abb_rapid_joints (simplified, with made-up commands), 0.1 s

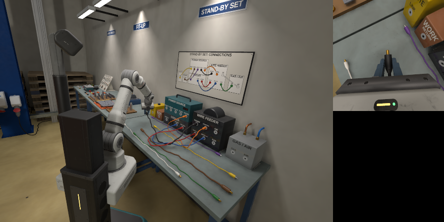R joints 4 27 97 28 33 -55, 696 18 121, 42 24 -88, 50 -87 1, 20. Torso joints 439. Base. Camera -637 -457 616, 93 19 -31, 23 -97 7
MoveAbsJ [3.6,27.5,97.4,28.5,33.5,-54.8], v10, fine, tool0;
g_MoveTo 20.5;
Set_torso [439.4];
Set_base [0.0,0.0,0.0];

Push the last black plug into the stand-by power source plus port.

MoveAbsJ [5.8,23.4,101.0,24.1,31.5,-45.0], v300, fine, tool0;
g_MoveTo 0.4;
Set_base [-0.1,0.0,0.0];
